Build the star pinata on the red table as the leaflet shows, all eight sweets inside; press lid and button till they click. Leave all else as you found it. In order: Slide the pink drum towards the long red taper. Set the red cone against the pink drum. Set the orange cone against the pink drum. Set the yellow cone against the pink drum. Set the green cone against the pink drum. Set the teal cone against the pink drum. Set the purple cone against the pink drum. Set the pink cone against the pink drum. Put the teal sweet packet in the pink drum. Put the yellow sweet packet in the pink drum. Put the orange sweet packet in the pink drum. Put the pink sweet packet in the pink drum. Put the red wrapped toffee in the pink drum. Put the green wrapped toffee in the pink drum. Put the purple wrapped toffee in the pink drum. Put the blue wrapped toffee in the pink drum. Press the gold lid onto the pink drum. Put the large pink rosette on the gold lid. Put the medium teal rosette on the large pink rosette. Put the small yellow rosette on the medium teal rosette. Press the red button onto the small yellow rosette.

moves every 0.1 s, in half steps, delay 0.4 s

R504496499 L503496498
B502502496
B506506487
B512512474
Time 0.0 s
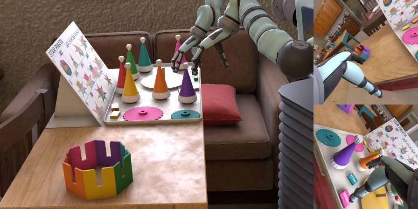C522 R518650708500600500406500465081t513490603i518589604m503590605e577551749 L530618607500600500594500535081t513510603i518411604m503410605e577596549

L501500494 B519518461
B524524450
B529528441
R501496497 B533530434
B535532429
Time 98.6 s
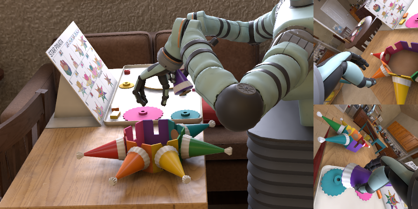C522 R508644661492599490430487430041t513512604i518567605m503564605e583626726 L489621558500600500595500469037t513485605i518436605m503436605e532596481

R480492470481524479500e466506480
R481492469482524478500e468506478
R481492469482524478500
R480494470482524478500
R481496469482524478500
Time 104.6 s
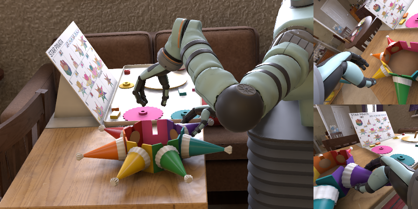C522 R512665605435561455443501582041t513512604i517567605m504563605e597669658 L489621557500600500595500469037t513485605i518436605m503436605e532596481

R506496501t500506500i500496500m500498500
Rt500499500i500501500m500501500
R504498502t500499500i500501500m500501500
Rt500499500i500502500m500502500
R505494504t500498500i500502500m500502500
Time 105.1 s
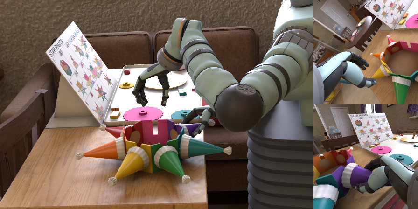C522 R512665605434560455444500583041t513512604i517567605m504564605e597669658 L489621557500600500595500469037t513485605i518436605m503436605e532596481

R523476516t500495500i500505500m500507500
R540460533502500499500t500491500i500510500m500512500e526502513
R529454556508496494500t500487500i500514500m500516500e515502521
R505458577515494490500t500486499i500514499m500516500e498500526
R478470591523492487500e479498529
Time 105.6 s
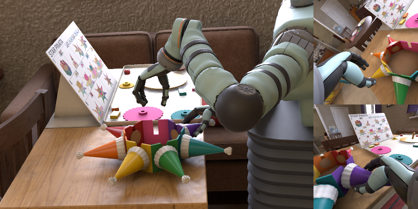C522 R513664605434560455444500583047t513509605i517570605m504567605e598669658 L489621557500600500595500469037t513485605i518436605m503436605e532596481

R461480595526490485500e465496534
R457486596526490485500e459494536
R460488596527490483500e456490542
R463488598527490483500e454484554
R467488600529490482500e457480557
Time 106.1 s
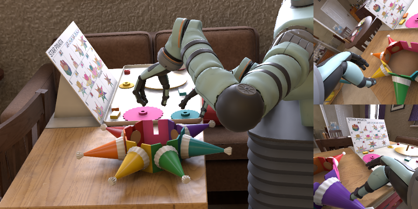C522 R515655624442571460439495579081t513492604i517588605m504587605e599670664 L489621557500600500595500469037t513485605i518436605m503436605e532596481

R472488600529490482500e463478555
R475490598529490482500e468476556
R477490596529490482500e473472560
R480490597531488481500e477468562
R483490595532488483500e482466566
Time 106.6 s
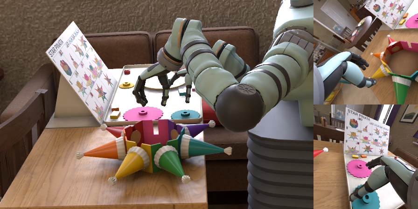C522 R504653655461589478428486568081t513491604i517588605m504588605e586665680 L489621557500600500595500469037t513485605i518436605m503436605e532596481

R487492594529490482500e490462566
R490492594529490482500e494460565
R493490595529488482500e500456563
R496490596529488482500e506454561
R498490596529488482500e509452559
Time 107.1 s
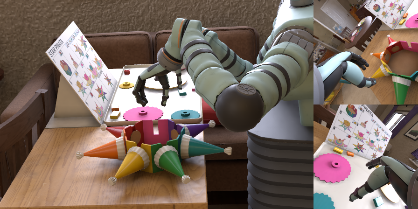C522 R499652679477597499419482556081t513491604i517588605m504588605e581658694 L489621558500600500595500469037t513485605i518436605m503436605e532596481

R503492595529490482500e514452556
R504492597529490482500e518452551
R508490599529488482500
R512490599529488482500
R516490601529488482500
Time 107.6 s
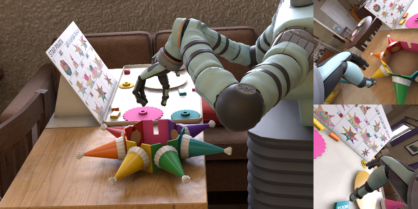C522 R498650706494597524411484542081t513491604i517588605m504588605e582646711 L489621558500600500595500469037t513485605i518436605m503436605e532596481

R519492601529488482500
R522492599527490483500
R527492598527490486500
R532494595524490486500
R533498589523492487500
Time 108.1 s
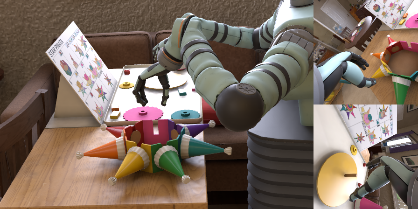C522 R501648735506587550404490528081t513491604i517588605m504588605e589633724 L489621558500600500595500469037t513485605i518436605m503436605e532596481

R526502569516494491500
R520506547509496496500
R512504524505498497500
hold
hold
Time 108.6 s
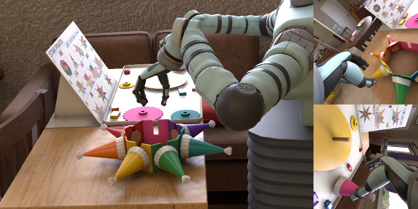C522 R508647761512572569402499518081t513491604i517588605m504588605e598622731 L489621558500600500595500469037t513485605i518436605m503436605e532596481

hold
hold
hold
R502496496
hold
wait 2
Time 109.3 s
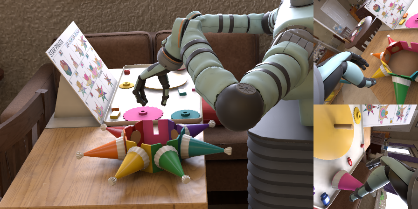C522 R510649766512570571401501517081t513491604i517588605m504588605e601620732 L489621558500600500595500469037t513485605i518436605m503436605e532596481

R504522524501500502500t500508501i500495501m500494500
R506546547t500514501i500489501m500489500
R507554556t500513500i500488500m500488500
R510550554t500510500i501490500m500488500
R510534539t500510500i501490500m500488500
R506518520t500514500i500489500m500488500
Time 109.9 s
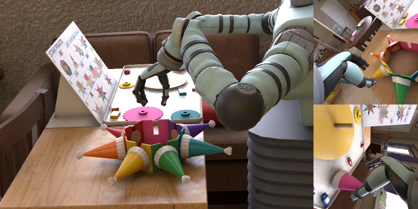C522 R510651768512569571401500517081t513493604i517587605m504586605e601620732 L489621558500600500595500469037t513485605i518436605m503436605e532596481

R503506508t500512500i500489500m500488500
Rt500500499i500500499m500498500
R502500499t501506499i500497499m500500499
Rt502513498i500494499m500499499
Rt502516498i500492500m500497499
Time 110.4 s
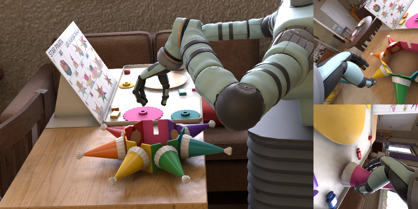C522 R512662779512569571401500517044t513511605i518569606m504567605e601623731 L489621558500600500595500469037t513485605i518436605m503436605e532596481

hold
Rt503516498i500489499m500494499
hold
R501494497
R500474483m500495499
R501450463498500501500
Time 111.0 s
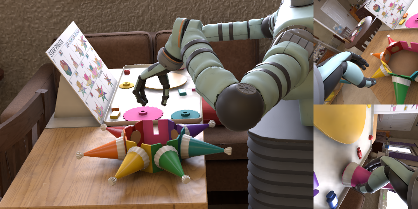C522 R512662780512569571401500517042t512513604i518568606m503566605e601623730 L489621558500600500595500469037t513485605i518436605m503436605e532596481

R502446433490500502500e511478509
R502454411480500502500
R499464401475498503500
R497472397473498504500
R498478395471500503500
